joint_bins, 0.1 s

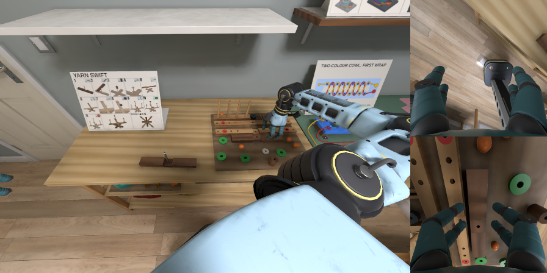R joints 103 113 -114 102 -97 79 26, 284 -571 67, 0 0 -100, -82 58 0, 47, tips 19 -32 131, 19 31 131, -19 31 131, -19 -31 131. L joints 114 62 -98 98 -77 102 -54, 467 312 283, 0 0 -100, 0 -100 0, 112, tips 19 66 131, 19 -66 131, -19 -66 131, -19 66 131. Torso joints 689. Base. Head -37 51. Camera 114 -46 584, 51 -38 -77, -60 -80 0

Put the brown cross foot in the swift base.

126 127 124 127 128 122 128 107 128 128 128 128 128 128 128 128 128 128 128 128 128 128 128 128 128 128 128 255 128 128 128 128 128 128 128 128 128 128 128 128 128 128 128 128 128 128
